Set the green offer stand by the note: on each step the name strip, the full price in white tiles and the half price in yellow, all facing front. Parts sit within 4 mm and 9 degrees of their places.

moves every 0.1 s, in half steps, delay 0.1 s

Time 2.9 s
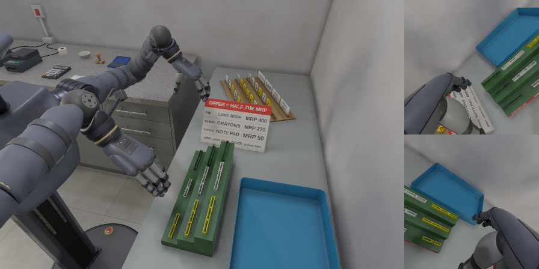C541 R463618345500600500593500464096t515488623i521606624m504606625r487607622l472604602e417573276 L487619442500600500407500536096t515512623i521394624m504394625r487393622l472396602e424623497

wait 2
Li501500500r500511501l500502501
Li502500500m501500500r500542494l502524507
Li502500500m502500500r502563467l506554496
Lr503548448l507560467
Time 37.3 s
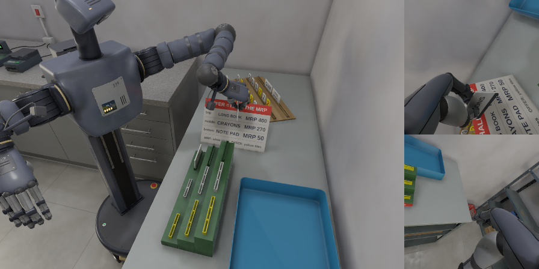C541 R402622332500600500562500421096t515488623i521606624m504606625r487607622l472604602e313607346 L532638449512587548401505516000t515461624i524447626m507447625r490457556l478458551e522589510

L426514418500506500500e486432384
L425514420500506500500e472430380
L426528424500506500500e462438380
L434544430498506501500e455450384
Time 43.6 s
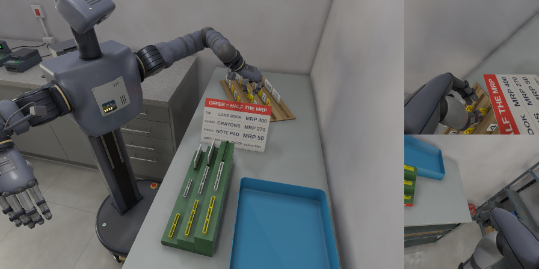C541 R402622332500600500562500421096t515488623i521606624m504606625r487607622l472604602e313607346 L552639481507597525400506507016t515469624i524438625m506438625r490460566l479461559e505603547

L567516593492490499500
L567520590492492499500
L567524590492492499500e467538523
L567528590492492499500e473536515
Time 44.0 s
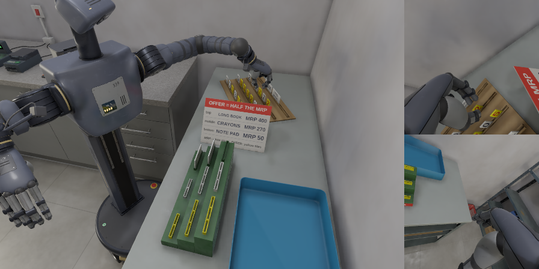C541 R402622332500600500562500421096t515488623i521606624m504606625r487607622l472604602e313607346 L567643500505598519400505500016t515469624i524438625m506438625r490460566l479461559e495615555

L566530588492492499500e479530510
L565534587490492501500
L565536587490492501500
L563538585492492499500
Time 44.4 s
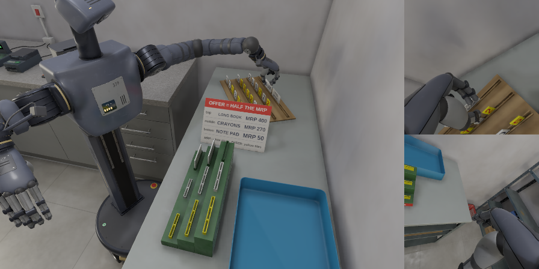C541 R402622332500600500562500421096t515488623i521606624m504606625r487607622l472604602e313607346 L581650519503599512400504493016t515469624i524438625m506438625r490460566l479461559e491621558

L563540585492490499500e509498495
L564544582492490499500
L564546579490492501500
L559558573490492501500e530458483
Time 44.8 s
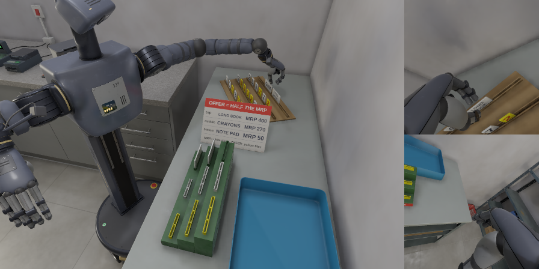C541 R402622332500600500562500421096t515488623i521606624m504606625r487607622l472604602e313607346 L594659537501600506401502487016t515469624i524438625m506438625r490460566l479461559e492620557

L548566564490492498500e531454481
L532566541495494497500e530466480
L518558519e524480482
L507534502e515490490
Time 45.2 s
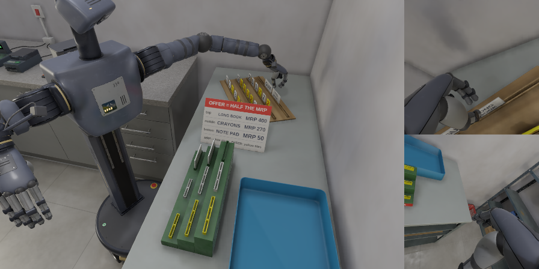C541 R402622332500600500562500421096t515488623i521606624m504606625r487607622l472604602e313607346 L603673549501600501402501482016t515469624i524438625m506438625r490460566l479461559e498612553

hold
L500500497
hold
L502502499
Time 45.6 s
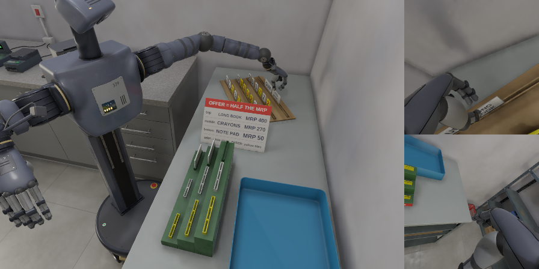C541 R402622332500600500562500421096t515488623i521606624m504606625r487607622l472604602e313607346 L603675549502600501402502482016t515469624i524438625m506438625r490460566l479461559e500610551

L502518499
L502536499
L500542500
L500538500t500496500i500503500m500504500
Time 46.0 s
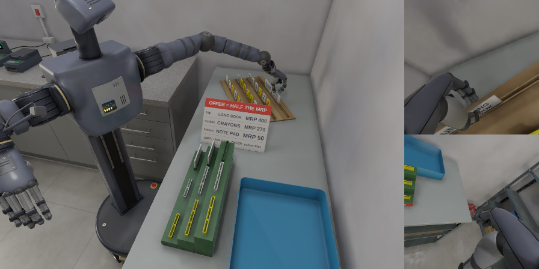C541 R402622332500600500562500421096t515488623i521606624m504606625r487607622l472604602e313607346 L603680549502600501402502482016t515469624i524438625m506438625r490460566l479461559e501610550

L502524499t500495500i500504500m500505500
L502510499t500495500i500504500m500505500
Lt500495500i500505500m500505500
Lt500496500i500505500m500505500
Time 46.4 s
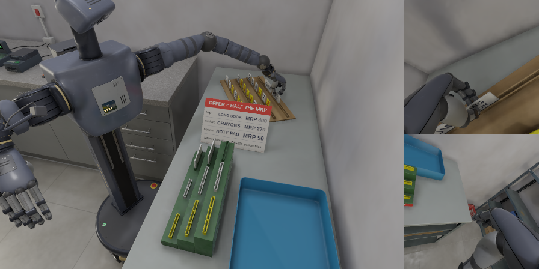C541 R402622332500600500562500421096t515488623i521606624m504606625r487607622l472604602e313607346 L604685549502600501402502482006t516463624i524442625m506443625r490460566l479461559e504609548

Lt499496500i500505500m500505500
Lt499500500i500505500m500500499
L500498500t500494498i499502499m500502498
L498484501t501488496i499503498m499505498r500500497l500500498
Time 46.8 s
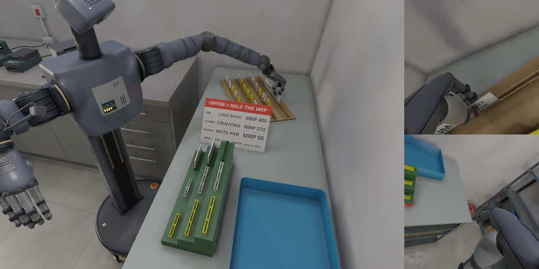C541 R402622332500600500562500421096t515488623i521606624m504606625r487607622l472604602e313607346 L604685549502600501402502482002t515463625i524447626m507446625r490460566l479461559e504609548

L499462498t502483494i498505497m499507497l501500497
L496432495t502485494r500500497
L492410491499504498500i499507497m500507496r500500497l501499497
L486400480499506498500r500500497
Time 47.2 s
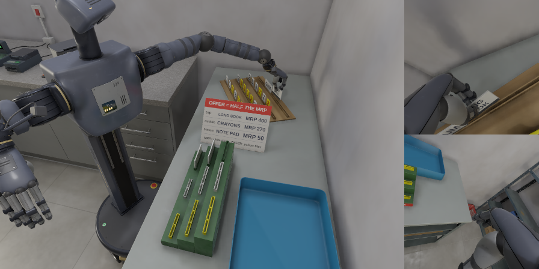C541 R402622332500600500562500421096t515488623i521606624m504606625r487607622l472604602e313607346 L603674548502600500402502482000t515460624i523445625m506446625r490460563l479461557e501610551

L479402465500508500500t501486495m499507497r500500497l500500498
L467416445500508500500r500500497l500500498e475506521
L455432428500508500500
L448448419501508502500r500499498l500499498
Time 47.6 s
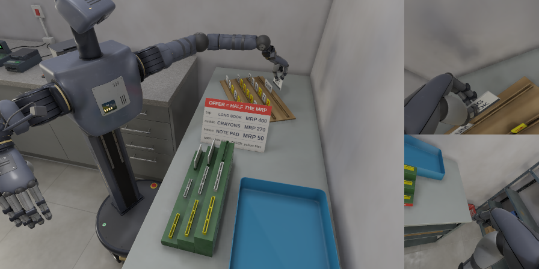C541 R402622332500600500562500421096t515488623i521606624m504606625r487607622l472604602e313607346 L598655540503600500401503488000t515461624i524446625m506447625r490460559l479460553e495613556

L444458411498508501500
L443466407498508501500
L443468407500508503500r499499499l500499499
L442472405500508503500
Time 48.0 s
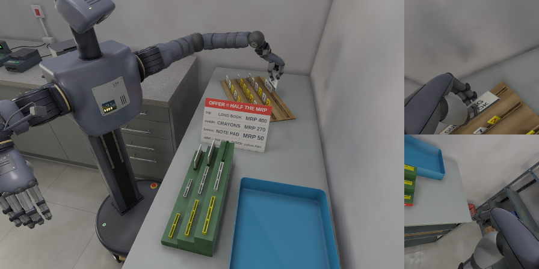C541 R402622332500600500562500421096t515488623i521606624m504606625r487607622l472604602e313607346 L586646521504600500400504493000t515461624i524446625m506447625r491459557l479459552e491614559

L442474405498508501500
L440476404498508501500r500499499e512500490
L440478404498510501500
L442480403500510500500
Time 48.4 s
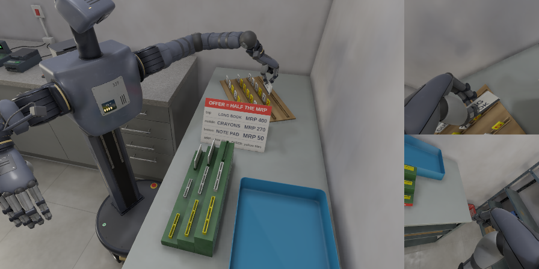C541 R402622332500600500562500421096t515488623i521606624m504606625r487607622l472604602e313607346 L573640502504600500400504498000t515461624i524446625m506447625r490458556l478458551e491613558

L440486404501508502500
L442486403500508503500
L442490405498508501500
L442492405500508500500
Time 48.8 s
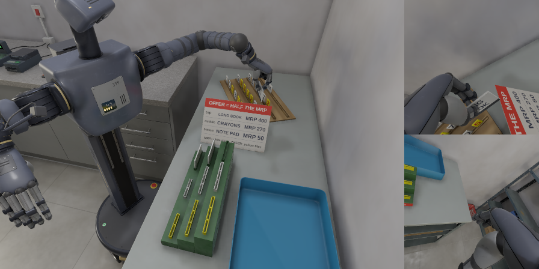C541 R402622332500600500562500421096t515488623i521606624m504606625r487607622l472604602e313607346 L561637481504600500400504505000t515461624i524446625m506447625r490458556l478458551e497609554

L442496405500508500500
L440498404500508500500
L440502404498508501500
L442506405498508501500
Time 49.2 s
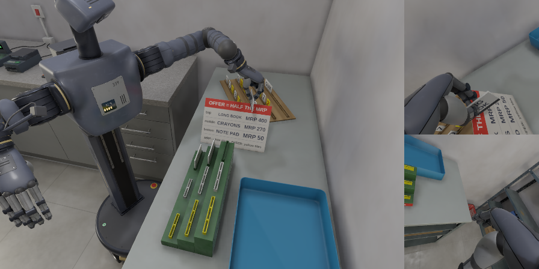C541 R402622332500600500562500421096t515488623i521606624m504606625r487607622l472604602e313607346 L548636461505600500401505510000t515461624i524446625m506447625r490458556l478458551e506603545

L440510407500508500500e546466427
L440512407500508500500e544464419
L442514405500508500500e541462408
L443520407500508500500
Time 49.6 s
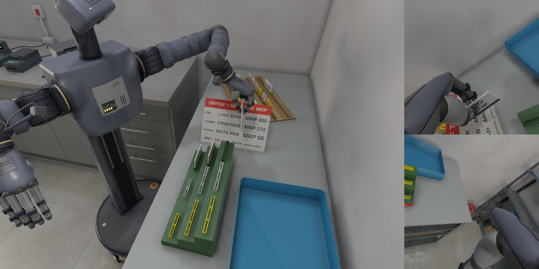C541 R402622332500600500562500421096t515488623i521606624m504606625r487607622l472604602e313607346 L535638441505600499401505516000t515461624i524446625m506447625r490458556l478458551e516596529

L443524410500508500500
L446538414500508500500
L454550426500508500500
L470558452e513510437
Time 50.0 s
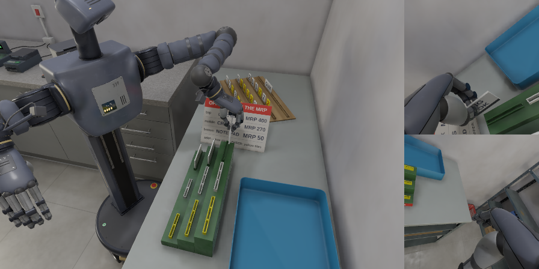C541 R402622332500600500562500421096t515488623i521606624m504606625r487607622l472604602e313607346 L524645422505600499402505521000t515461624i524446625m506447625r490458556l478458551e523591507

L485554476497504500500e506514466
L495534494
L498512501
hold
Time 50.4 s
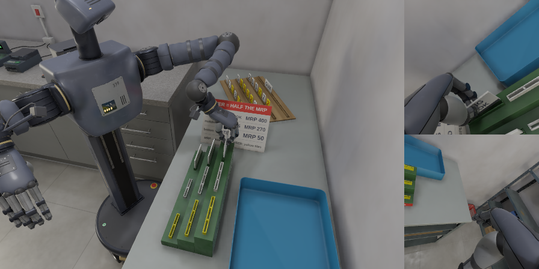C541 R402622332500600500562500421096t515488623i521606624m504606625r487607622l472604602e313607346 L521654418505600498403506524000t515461624i524446625m506447625r490458556l478458551e525594498

hold
Lt502485495i498507498m500508496
L500500500504500499500
L497502500509502498500
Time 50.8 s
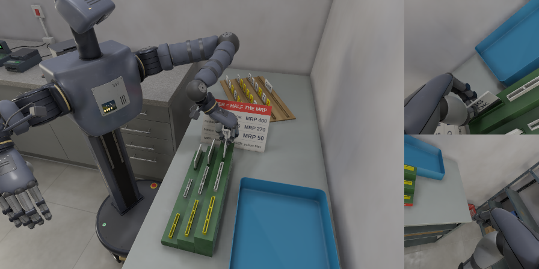C541 R402622332500600500562500421096t515488623i521606624m504606625r487607622l472604602e313607346 L520654418505600499403505524000t515461624i524446625m506447625r490458556l478458551e525594498

L496502498510504497500
L497502497510506497500
L499502498
L500504500
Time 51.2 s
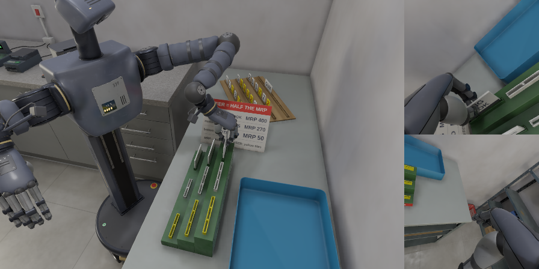C541 R402622332500600500562500421096t515488623i521606624m504606625r487607622l472604602e313607346 L520655417507600505404506527000t516461624i524446625m507447625r490458556l478458551e525593495

L500508503
L501510502
L500512500
L499512498
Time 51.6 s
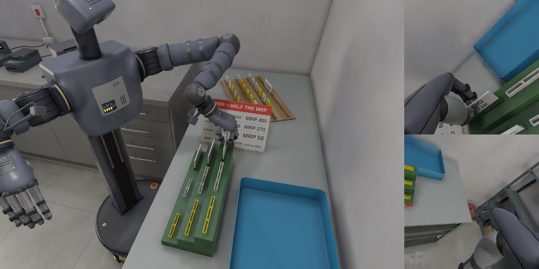C541 R402622332500600500562500421096t515488623i521606624m504606625r487607622l472604602e313607346 L520656418508600505404506527000t516461624i524446625m507447625r490458556l478458551e525594495

L498512501
L500510503
L501508504
L501500502
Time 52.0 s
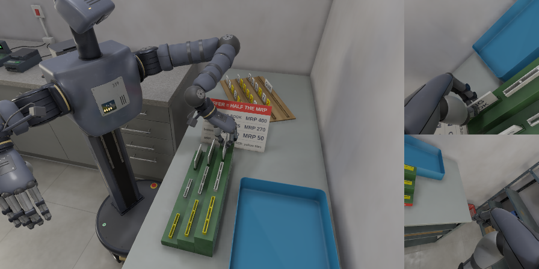C541 R402622332500600500562500421096t515488623i521606624m504606625r487607622l472604602e313607346 L520658417508600505404506527000t516461624i524446625m507447625r490458556l478458551e525595494

L503500503
hold
hold
hold
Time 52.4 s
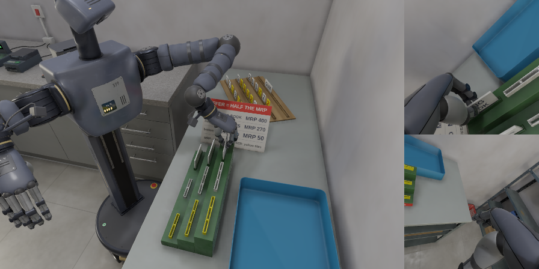C541 R402622332500600500562500421096t515488623i521606624m504606625r487607622l472604602e313607346 L520657417508600505404506527000t516461624i524446626m507447625r490458556l478458551e525595494

hold
L501494504
L501484504
L501480504
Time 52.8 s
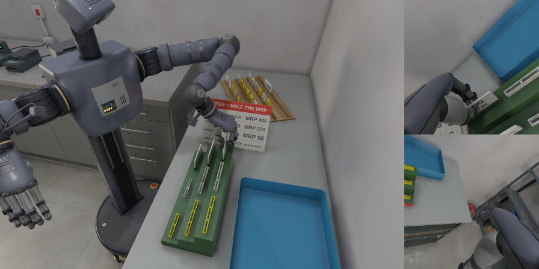C541 R402622332500600500562500421096t515488623i521606624m504606625r487607622l472604602e313607346 L520657418507600506404506527000t516461624i524446625m507447625r490458556l478458551e525595494

L500480500
L499488498
hold
L500498500
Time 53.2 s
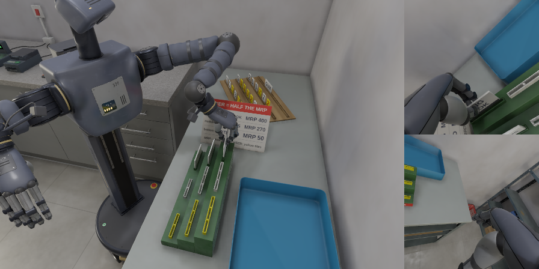C541 R402622332500600500562500421096t515488623i521606624m504606625r487607622l472604602e313607346 L520653418507600506404506527000t516461624i524446626m507447625r490458556l478458551e525593495

hold
hold
hold
L500502500498500501500
L500504500497500503500
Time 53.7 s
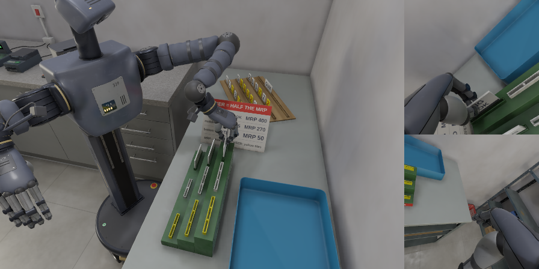C541 R402622332500600500562500421096t515488623i521606624m504606625r487607622l472604602e313607346 L520653418507600505404506527000t516461624i524446626m507447625r490458556l478458551e525593495

L501506502495502504500
L501506502493504504500
L501504502494502502500
L500504500
